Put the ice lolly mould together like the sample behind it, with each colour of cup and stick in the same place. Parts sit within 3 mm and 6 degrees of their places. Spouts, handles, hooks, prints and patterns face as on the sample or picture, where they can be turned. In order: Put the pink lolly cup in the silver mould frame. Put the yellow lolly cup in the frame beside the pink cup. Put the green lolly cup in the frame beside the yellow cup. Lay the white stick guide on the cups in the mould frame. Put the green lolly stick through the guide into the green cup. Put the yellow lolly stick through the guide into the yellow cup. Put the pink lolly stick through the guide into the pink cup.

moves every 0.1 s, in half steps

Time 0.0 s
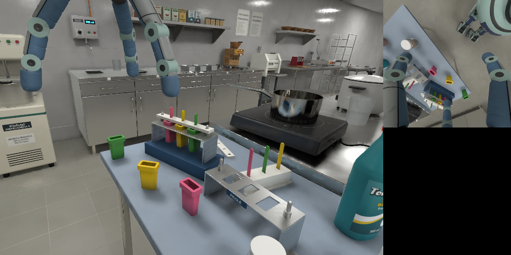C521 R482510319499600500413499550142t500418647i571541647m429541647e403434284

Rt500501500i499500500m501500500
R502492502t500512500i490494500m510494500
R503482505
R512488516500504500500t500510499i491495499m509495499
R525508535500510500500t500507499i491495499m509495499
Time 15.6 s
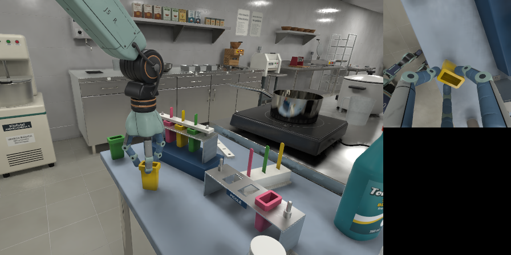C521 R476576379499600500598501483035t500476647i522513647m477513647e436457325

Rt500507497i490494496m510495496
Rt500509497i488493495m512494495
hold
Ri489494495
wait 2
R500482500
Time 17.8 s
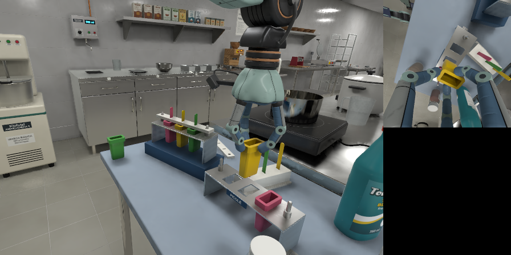C521 R536548354499600500582501557032t500477646i521512646m478512646e460467313

R511536494
R504524499
R500512502
R500506502
R500502500
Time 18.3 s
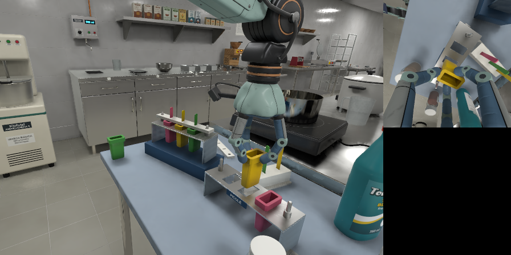C521 R537553353499600499582501557032t500477646i521512646m478512646e462469313

hold
hold
hold
R500518502500498500500
R499538504498496500500
R500560502
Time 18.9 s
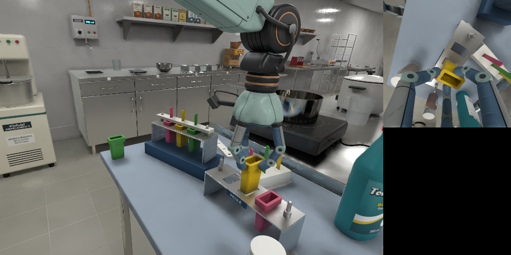C521 R537558354499600498581501559032t500477646i521512646m478512646e463470314

R502570500500498500500
R502566500
R500550500i490495496m511495496
R500532500
R500518500
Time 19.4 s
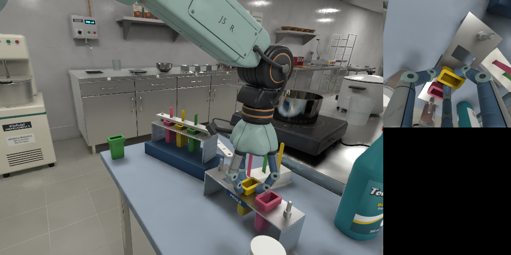C521 R537572354499600498581502559032t500477646i521512646m478512646e466475316

hold
hold
hold
R500500500
R500500500500500502500t500506498i492496497m509496497
Rt500502499i497499499m503499499
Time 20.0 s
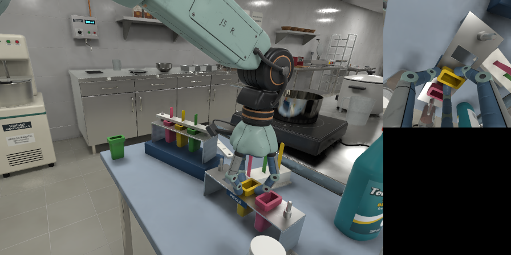C521 R537572354499600498581502559032t500477646i521512646m478513646e467476316

R500498500t500499500i501501500m499500500
Rt500497500i503502500m497502500
R500494500t500499500i500500499m499500500
R500482500t500498500i501501500m499501500
R498466500t500490500i508504500m493505500
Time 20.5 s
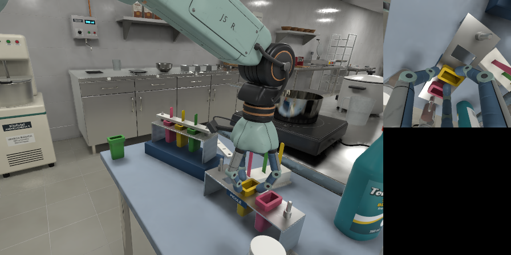C521 R537570354498600498581502559038t500474646i523514646m475514646e466475316

R487446508t500489500i509505500
R473434518t500491500i507504500
R447434536
R424446552500500500500
R410464564
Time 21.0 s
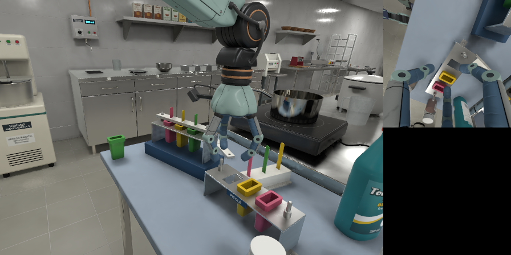C521 R523554363499600499581501559057t500463646i531518646m468519646e457465316

R406480565
R406492565
R406498567502500500500
R406502567
R404504565
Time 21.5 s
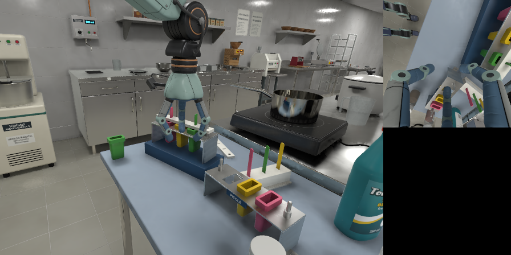C521 R497553381500600499581501559057t500463646i531518646m468519646e443458321

R406504565
R404504567502498500500
R406504567
R408506568
R408508568
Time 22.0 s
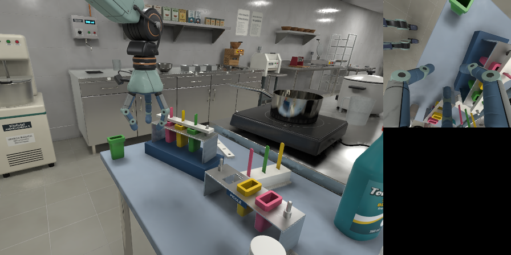C521 R471554399500600499580500560057t500463646i531518646m468519646e433457328

R404510567
R406514567
R408518566
R415528561
R429534551
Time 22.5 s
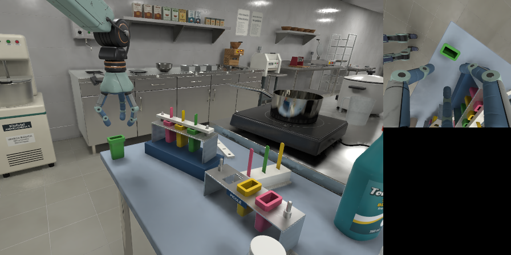C521 R447559416500600499580501560057t500463646i531518646m468519646e424462337

R452538535502498500500
R473538518
R491526507
R498518502
R502510500
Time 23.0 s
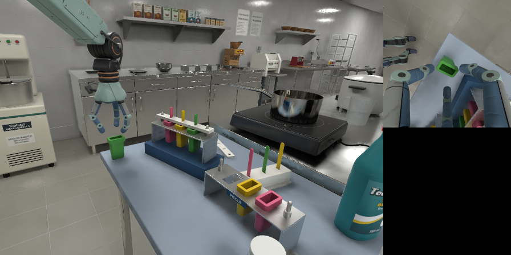C521 R441567419500600500580500560057t500463646i531518646m468519646e422467342

R502506498
hold
R500500500
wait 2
R498512498
R497522495
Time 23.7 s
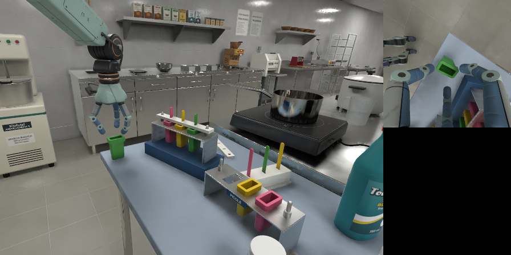C521 R441568419500600500580500560057t500463646i531518646m468519646e422467343

R497530495
R498530498500502502500
R498526498
R500516500500500500500
R500508500
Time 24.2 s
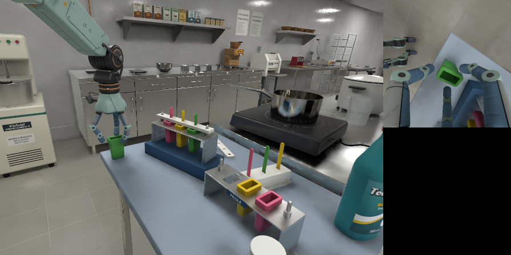C521 R441575418499600500580501560057t500463646i531518646m468519646e423469344

hold
hold
Rt500504500i497498500m504497500
hold
Rt500504500i496498500m504497500
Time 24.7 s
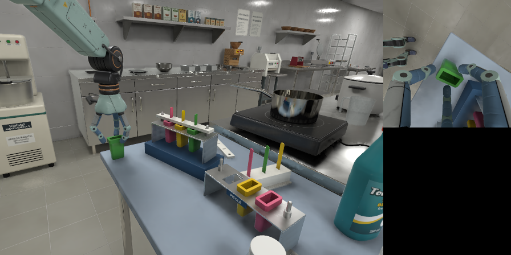C521 R441575418499600500580501560050t500467646i529517646m471516646e423469344

Rt500504500i497498500m504498500
Rt500504500i497498500m504498500
Rt500504500i497498500m504498500
Rt500504500i497498500m504498500
Rt500504500i497498500m504498500
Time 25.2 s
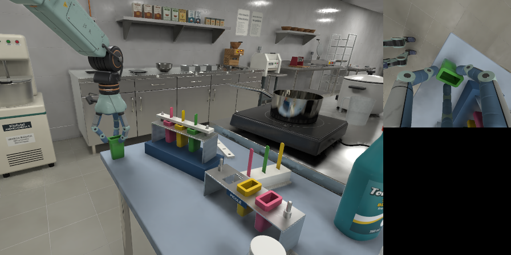C521 R441575418499600500580501560039t500473646i524514646m477513646e423469344

Rt500504500i497498500m504498500
Rt500504500i501501500m504498500
Rt500502499i497499499m503498498
Rt500504498i492496497m507496497
Rt500507497i487493495m510494495
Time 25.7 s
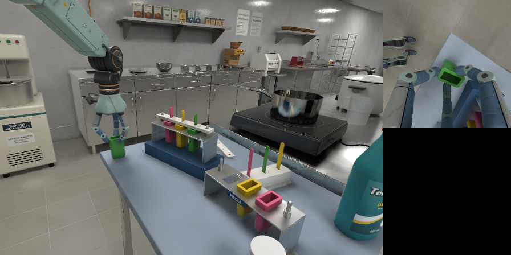C521 R441575418499600500580501560034t500475646i523513646m479512646e423469344

Ri489494496
hold
Rm510496496
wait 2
R500482500
R502460498
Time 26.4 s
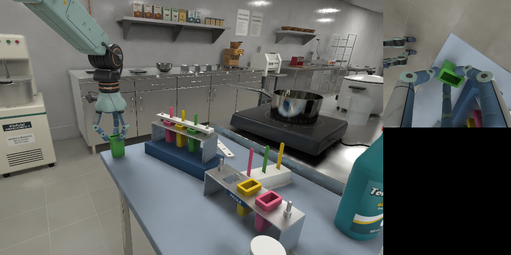C521 R441573418499600500580501560033t500476646i523513646m479511646e423469344

R509430493
R518408487
R538396476
R557404463m511497496
R575420452
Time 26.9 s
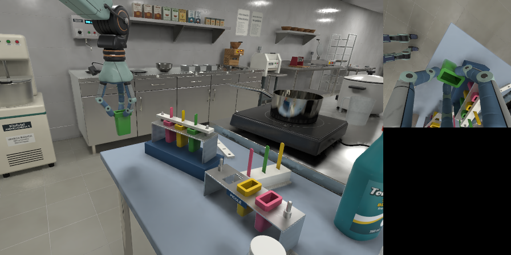C521 R451548412499600500580500560033t500476646i523513646m479512646e424459334

R588436444498502500500
R597456439
R602470438
R604482436500502500500
R604488434
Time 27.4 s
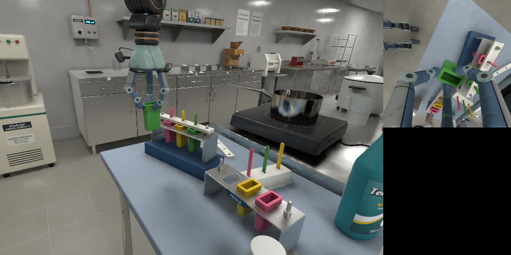C521 R478539396499600500581501559033t500476646i523513646m480512646e432455325

R606492433
R604494434
R608496433498502498500
R604500436
R604506434
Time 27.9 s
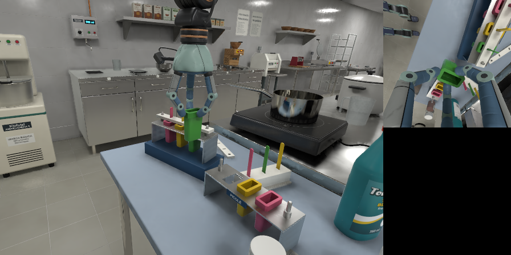C521 R507538378499600500581501558033t500476646i523513646m480512646e443457319

R602514436
R597530441
R586546447498502500500
R557552465
R529548483
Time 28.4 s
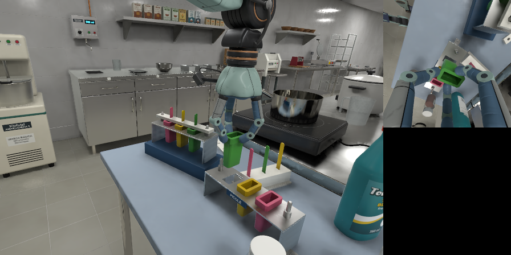C521 R529548365498600499582502557033t500476646i523513646m480512646e458467317

R509532495500500498500
R502522498
R500512500
R500508500
hold
